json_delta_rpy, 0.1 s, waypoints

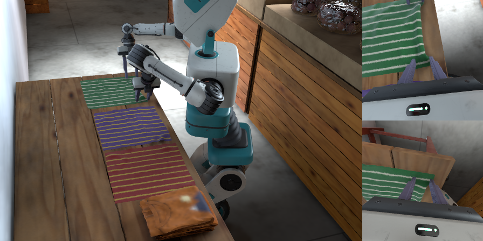R 466 -450 817, -13 32 -94, -93 -38 0, 48. L 369 -210 818, 20 -47 -86, -92 -38 0, 47. Base. Camera 99 1638 1864, 3 -85 -53, -100 -7 6

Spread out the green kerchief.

{"right": {"position": {"x": -4.0, "y": -1.0, "z": -1.0}, "rotation": {"roll": 0.1, "pitch": 0.3, "yaw": 0.1}}, "left": {"position": {"x": -5.0, "y": -2.0, "z": -2.0}, "rotation": {"roll": 0.6, "pitch": 0.3, "yaw": -0.1}}, "base": {"forward": 0.0, "left": 0.0, "turn_left": -0.1}}
